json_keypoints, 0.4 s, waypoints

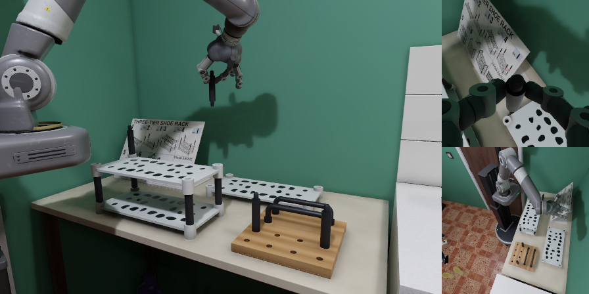R 632 4 439, 23 73 -65, 96 -30 0, 16, tips 0 -21 175, 30 95 176, 0 19 177, -30 97 176. Camera -94 -797 410, 67 71 -20, 72 -69 -2
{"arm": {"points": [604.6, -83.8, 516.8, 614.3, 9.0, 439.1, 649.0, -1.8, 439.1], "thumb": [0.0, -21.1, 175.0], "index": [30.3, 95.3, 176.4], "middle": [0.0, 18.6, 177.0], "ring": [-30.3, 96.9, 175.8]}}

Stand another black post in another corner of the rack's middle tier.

{"arm": {"points": [463.2, -15.2, 508.4, 480.2, 75.7, 431.3, 500.8, 69.3, 431.3], "thumb": [0.0, -5.2, 169.0], "index": [30.3, 95.2, 176.5], "middle": [0.0, -5.6, 166.9], "ring": [-30.3, 96.6, 176.0]}}
